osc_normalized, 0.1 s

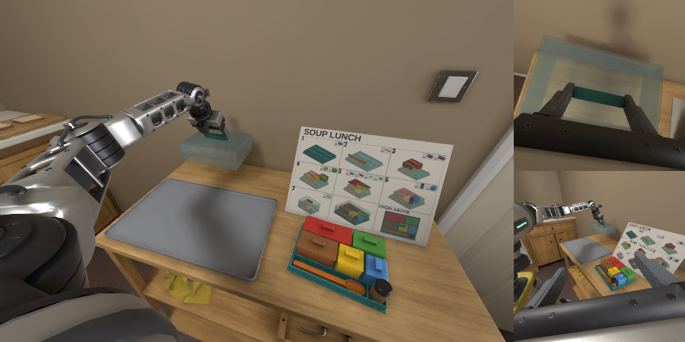R 303 -267 1147, 26 95 -15, 95 -22 21, 110. L 565 593 1004, 53 19 -83, 33 -94 0, 79. Base. Head 37 34. Camera 111 54 1302, 66 50 -56, 60 -80 0

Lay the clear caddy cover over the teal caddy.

[0.000, 0.000, 0.000, 0.000, 0.000, 0.000, -1.00, -0.076, -0.143, 0.014, 0.000, 0.000, 0.000, -0.12, 0.000, 0.000, 0.000, 0.000, 0.000]
